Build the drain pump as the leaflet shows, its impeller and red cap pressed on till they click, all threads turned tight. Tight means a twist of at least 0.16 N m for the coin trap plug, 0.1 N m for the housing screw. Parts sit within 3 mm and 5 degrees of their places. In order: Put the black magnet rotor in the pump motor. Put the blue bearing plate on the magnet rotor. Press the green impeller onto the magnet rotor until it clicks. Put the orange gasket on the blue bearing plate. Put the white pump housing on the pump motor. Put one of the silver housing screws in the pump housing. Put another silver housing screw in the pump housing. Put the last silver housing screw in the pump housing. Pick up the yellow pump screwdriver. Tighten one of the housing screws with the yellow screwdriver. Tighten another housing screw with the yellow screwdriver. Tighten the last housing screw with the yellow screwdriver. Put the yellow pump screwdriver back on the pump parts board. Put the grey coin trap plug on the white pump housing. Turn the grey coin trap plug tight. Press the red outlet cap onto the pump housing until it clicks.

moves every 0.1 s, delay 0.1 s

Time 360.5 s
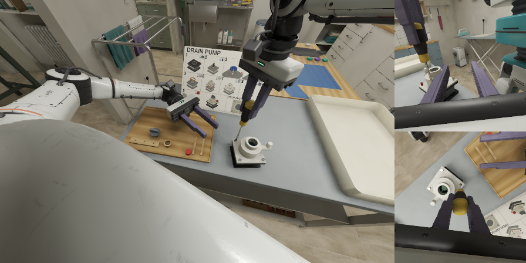C552 R541575326500600500439500579029e575499260 L513591320568505427427500432050e416553327 E532552

R501500501500441500500
R501500500500441500500
R501500501500442500500e504507502
R500500501500442500500
R499499501500441500500
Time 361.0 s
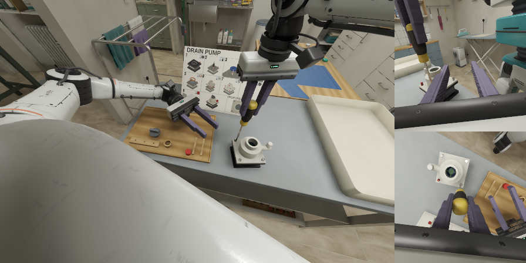C552 R541575327500600500402500480029e578505261 L513591320568505427427500432050e415553327 E532552

R500500501500441500500
R500500501500442500500
R500500500500442500500
R499500501500441500500
R499500501499441500500e499506502
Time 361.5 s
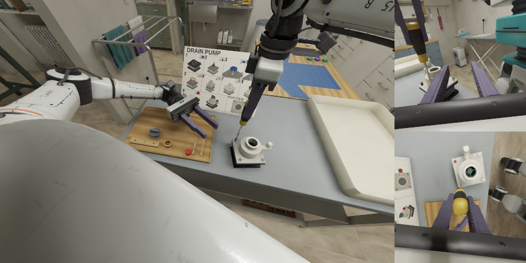C552 R541575327500600500475500403029e580510262 L513591320568505427427500432050e416553327 E532552

R499500501500442500500
R499500500500442500500
R499500499500441499500
R499500500500441500500
R499500500500441500500
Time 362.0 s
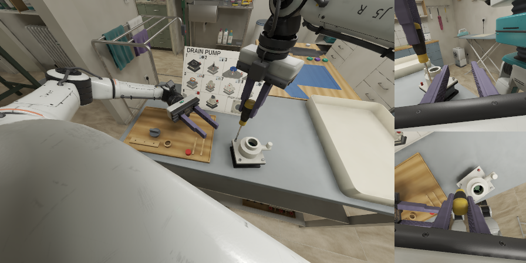C552 R541576327500600500577500436029e580513264 L513591320568505427427500432050e416553327 E532552

R499500499500446500500
R500500499500466500500
hold
hold
R500500500500500500500
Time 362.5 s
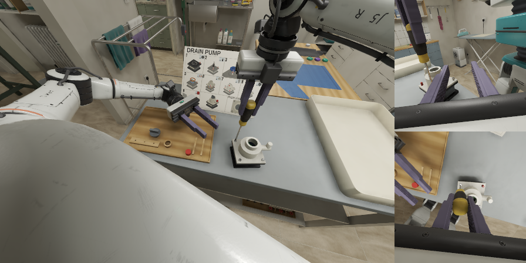C552 R540576327500600500600500494029e581516264 L513591320568505427427500432050e416553327 E532552

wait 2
R500503500
R500505501500504500500
R500504501500525500500e499496499
R500503501500547500500
R500503501500557500500
R500503501500559500500
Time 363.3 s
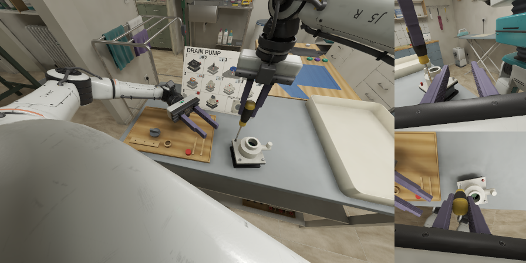C552 R541576327500600500591500459029e581514264 L513591320568505427427500432050e416553327 E532552

R501503500501559500500
R501503500501559500500
R501503500500559500500
R501503501500559500500
R501503500500560500500e498491498
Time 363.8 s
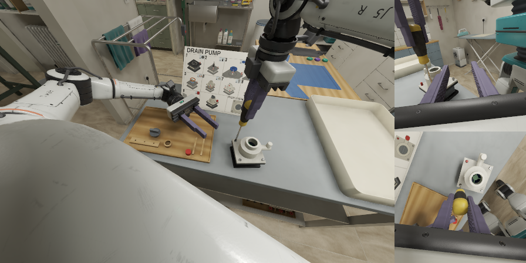C552 R541576327500600500503500400029e580512263 L513591320568505427427500432050e416553327 E532552

R501503500500560499500
R500503499500559499500
R500503499500559499500
R500503499500559499500
R500503499500560499500
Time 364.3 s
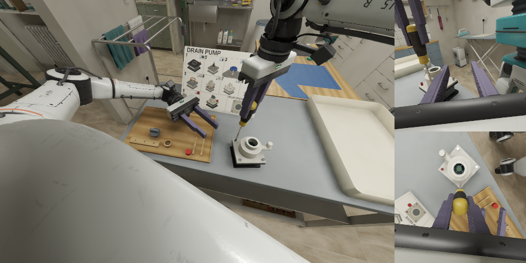C552 R541576327500600500417499444029e579507262 L513591320568505427427500432050e416553327 E532552

R500503499500560499500
R500503499500559500500e495489498
R500503500500559500500
R499503500500559499500
R499503500500559499500
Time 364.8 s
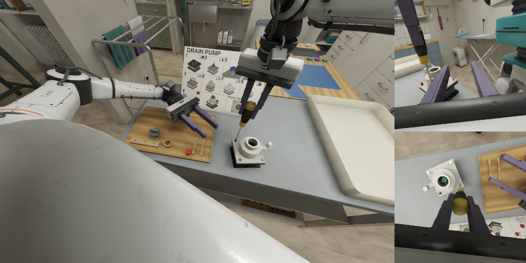C552 R541577327499600500420499560029e577502261 L513591320568505427427500432050e416553327 E532552

R499503500500560500500
R499503500500560500500
R499503501500551500500
R500500500500509500500
R500497500500465500500e503502500
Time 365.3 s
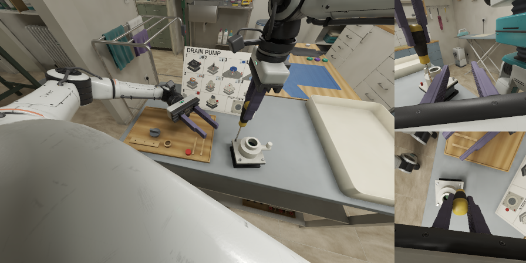C552 R540577327500600500514500599029e573497260 L513591320568505427427500432050e416553327 E532552

R501497500500446500500
R501498500500442500500
R501499500500442500500
R501500500500442500500
R501500500500442500500
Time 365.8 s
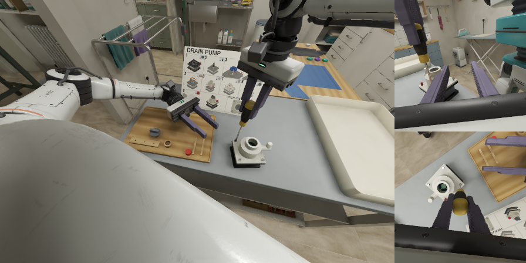C552 R541576326500600500439500579029e576501260 L513591320568505427427500432050e416553327 E532552

R501500500500442500500
R501500501500441500500
R501500501500441500500
R500500501500442500500e502506502
R500500501500442500500
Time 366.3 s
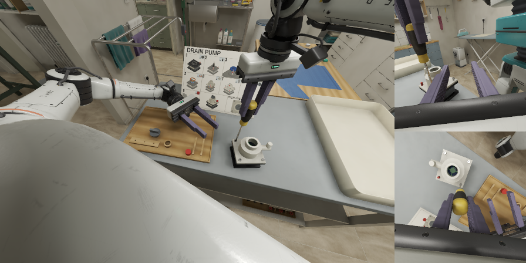C552 R541576327500600500405500469029e579507262 L513591320568505427427500432050e416553327 E532552

R499500501500441500500
R500500501500441500500
R499500501500441500500
R499500500500442500500
R499500500500442500500
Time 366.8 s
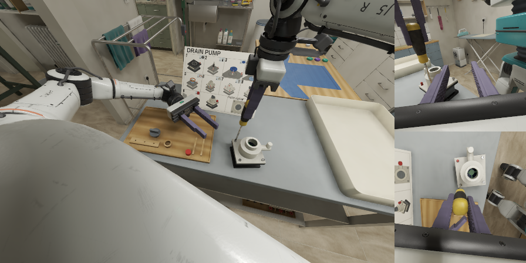C552 R541576327500600500487500401029e580511263 L513591320568505427427500432050e416553327 E532552

R499499500500441500500
R499500500500441500500
R499501500500442500500e499503501
R499503500500442500500
R499505500500449500500
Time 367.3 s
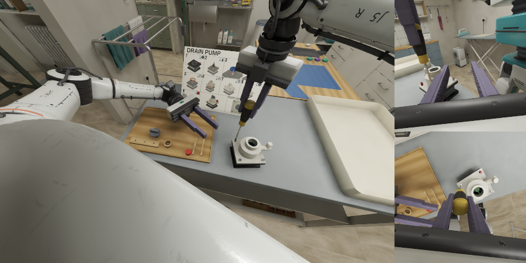C552 R541576327500600500583500444029e581514264 L513591320568505427427500432050e416553327 E532552

R499504500500490500500
R500504500500535500500
R501504501500556500500
R501504501501560500500
R501504500501560500500
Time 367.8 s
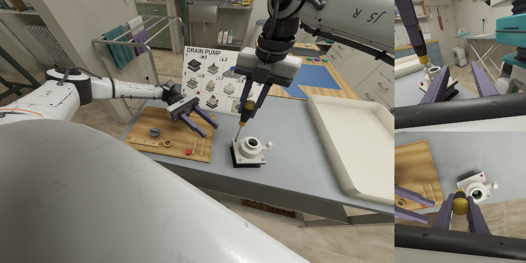C552 R541576327500600499580500440029e580514264 L513591320568505427427500432050e416553327 E532552

R501504500501560500500e502493497
R501504501500560500500e500493497
R501503501500559500500e499493498
R501503500501559500500
R501503499501560499500
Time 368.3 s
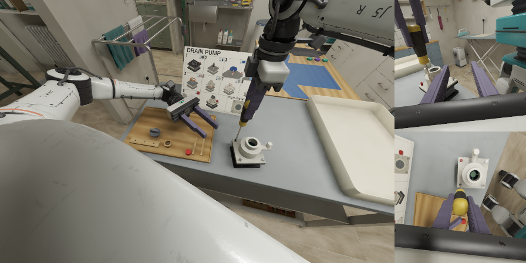C552 R541577327500600499481499402029e580511263 L513591320568505427427500432050e416553327 E532552

R501503500500560500500
R501503500500560500500
R500503499500560499500
R500503499500560499500e496489497
R500503499500560499500
